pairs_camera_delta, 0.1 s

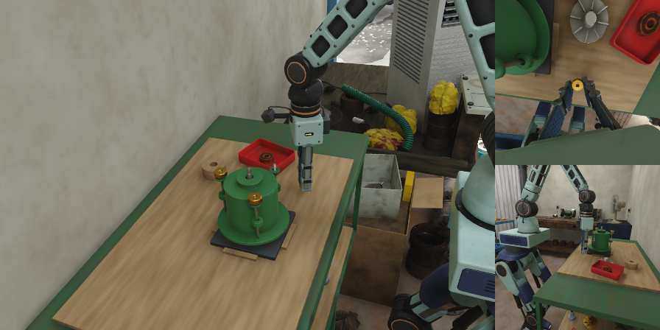R 136 33 1016, 7 82 57, -5 -57 82, 24. Base. Camera 683, -7 -82 -57

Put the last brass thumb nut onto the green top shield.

position x=-8 y=-21 z=-22 rotation rx=-1.6 ry=-21.4 rz=-14.9 grip=-11 | base forward=+0 left=+0 turn_left=+0.0
